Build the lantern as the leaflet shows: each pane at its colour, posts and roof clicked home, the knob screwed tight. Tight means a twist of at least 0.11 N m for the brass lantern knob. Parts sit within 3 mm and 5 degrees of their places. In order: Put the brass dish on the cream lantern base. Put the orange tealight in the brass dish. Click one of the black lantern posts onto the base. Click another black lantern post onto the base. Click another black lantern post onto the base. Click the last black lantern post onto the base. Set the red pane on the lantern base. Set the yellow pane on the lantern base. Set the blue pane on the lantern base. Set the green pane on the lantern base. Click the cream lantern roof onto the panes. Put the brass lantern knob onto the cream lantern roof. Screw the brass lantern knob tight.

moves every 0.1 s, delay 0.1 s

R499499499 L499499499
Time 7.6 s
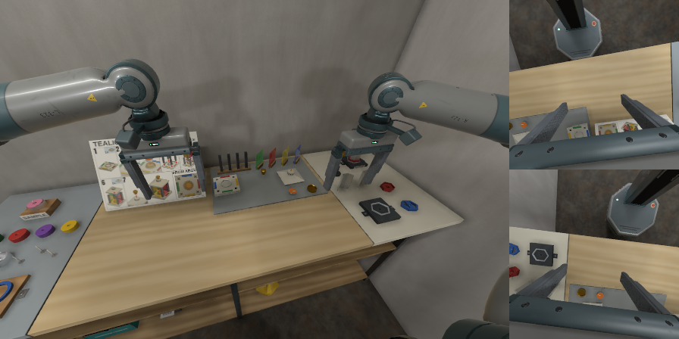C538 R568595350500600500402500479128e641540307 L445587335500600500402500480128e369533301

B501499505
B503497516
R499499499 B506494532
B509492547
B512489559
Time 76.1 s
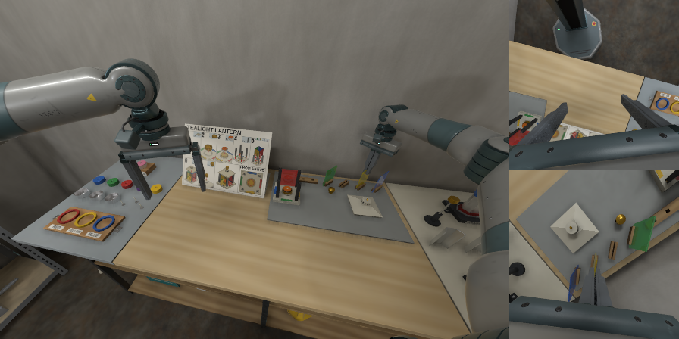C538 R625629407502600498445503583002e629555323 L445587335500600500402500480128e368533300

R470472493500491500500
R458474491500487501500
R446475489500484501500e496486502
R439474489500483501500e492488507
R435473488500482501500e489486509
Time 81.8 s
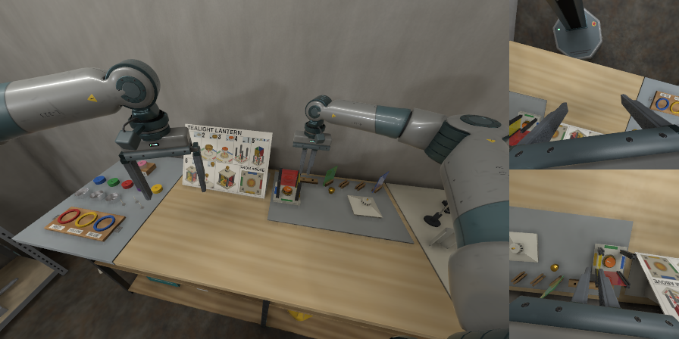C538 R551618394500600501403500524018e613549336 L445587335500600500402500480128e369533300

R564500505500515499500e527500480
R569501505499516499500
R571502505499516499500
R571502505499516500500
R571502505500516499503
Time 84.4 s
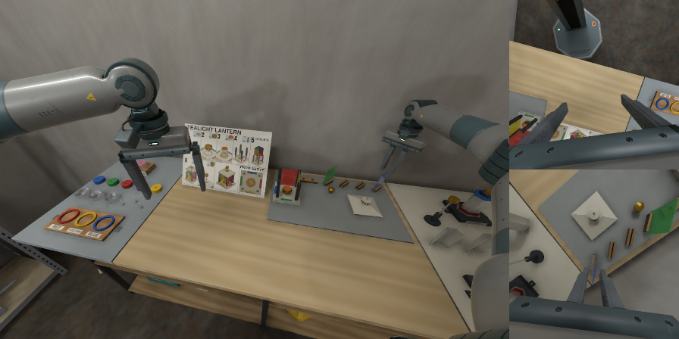C538 R644624403501600498444502583027e632554319 L445587335500600500402500480128e368533300

R500517500
R500522500
R500523499
R499518499
R499511498
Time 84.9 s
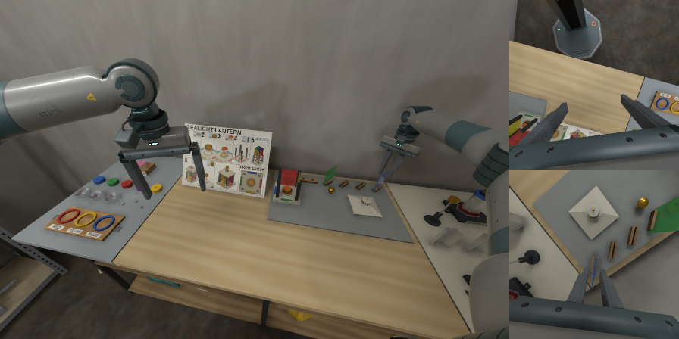C538 R644631404501600498445502583027e631557320 L445587335500600500402500480128e368533300

R499504498
hold
R499499498500500500473
hold
hold
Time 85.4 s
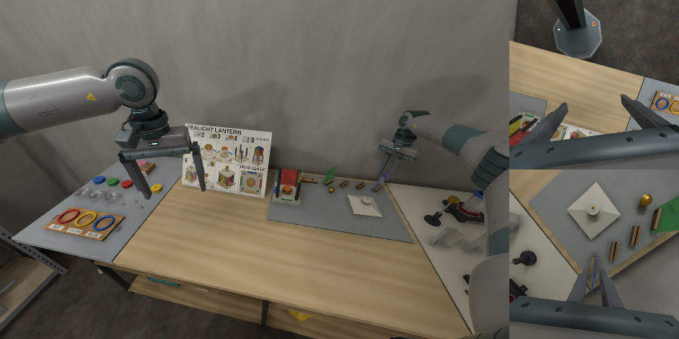C538 R644634404501600498445502583018e632558320 L445587335500600500402500480128e368533300

hold
R499498499
R499493499
R499487498
R498475498
R496465498
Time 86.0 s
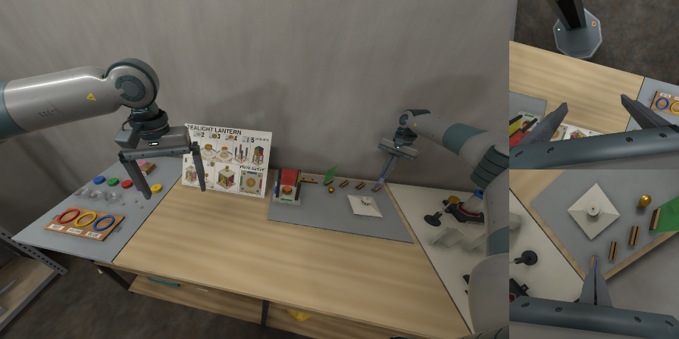C538 R644632403501600498444503583002e631557320 L445587335500600500402500480128e368533300

R488461498500498500500
R478462497500496500500
R463467497500493500500
R449471496500490500500e499487500
R439474496500488500500e496487503
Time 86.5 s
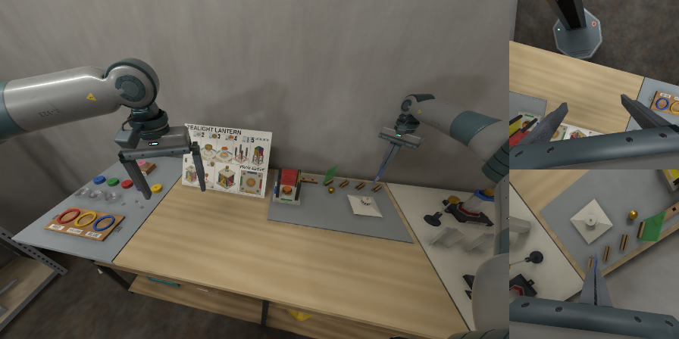C538 R636618403502600498441502580002e633552319 L445587335500600500402500480128e368533300

R434474495500487501500e494487505
R432475495500487501500
R432475495500487501500
R431475495500487501500
R432475495500487501500
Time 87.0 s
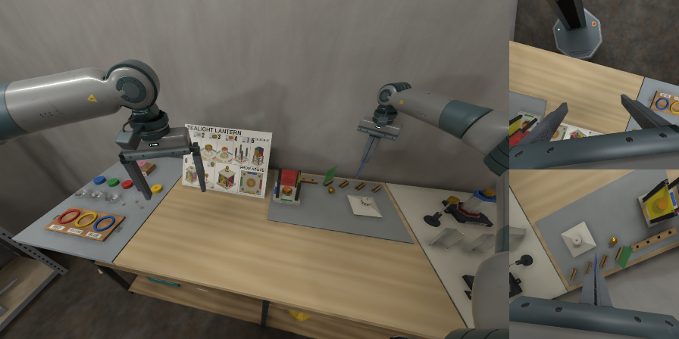C538 R610609402502600499427502569002e631547320 L445587335500600500402500480128e368533300

R431477495500487501500
R430479495500486501500
R429482495500486501500e474488520
R429484495500487501500
R429486495500487500500
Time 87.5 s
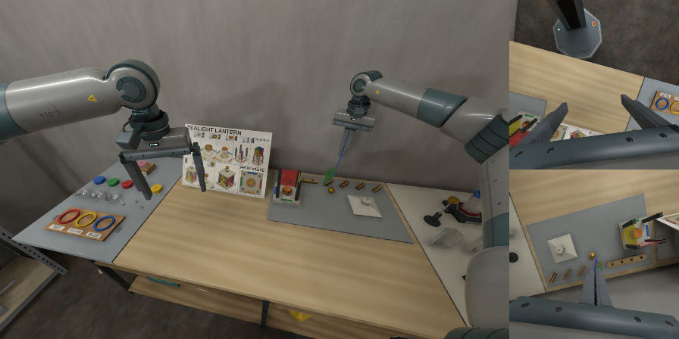C538 R583601401501600499416501554002e624544326 L445587335500600500402500480128e369533300

R429488495500487500500
R428490495500487501500
R428492495500487501500
R427495495500487501500
R428496495501487501500e456495524
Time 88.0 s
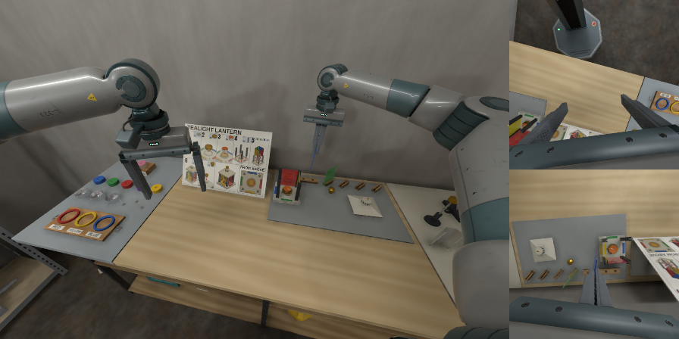C538 R555597400501600499407501538002e611540335 L445587335500600500402500480128e369533300

R431498495501487501500e456496522
R436500495501488501500e457497520
R447505495500490501500e462501517
R460511496500492501500
R475515497
